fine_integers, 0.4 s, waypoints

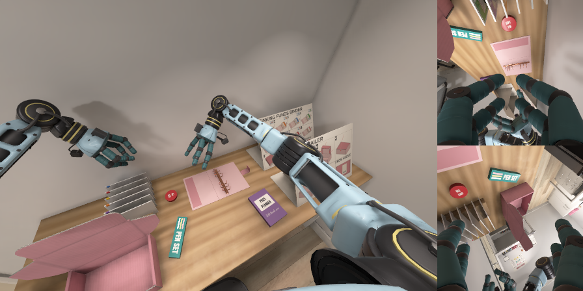R 508 -65 1076, -44 63 -63, -87 -12 49, 112, tips 19 -66 131, 19 66 131, -19 66 131, -19 -66 131. L 555 153 1116, -5 -59 -80, 99 -15 4, 14, tips 19 15 131, 19 -15 131, -19 -15 131, -19 15 131. Base. Camera 134 -27 1484, 69 -24 -68, -33 -94 0
50848,-6481,107579,-18665,20012,12826,11170,1857,-6586,13092,1857,6586,13142,-1857,6583,13144,-1857,-6589,13141,55537,15339,111601,20048,17004,-6184,1352,1857,1502,13111,1857,-1470,13095,-1857,-1470,13095,-1857,1475,13101,0,0,0

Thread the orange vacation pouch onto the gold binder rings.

51276,-5875,107450,-17802,21088,13339,11170,1857,-6519,13166,1857,6604,13151,-1857,6604,13151,-1857,-6607,13149,54293,24552,101757,20552,22038,-2233,1398,1857,1524,13145,1857,-1489,13103,-1857,-1488,13102,-1857,1455,13126,-16,-8,1
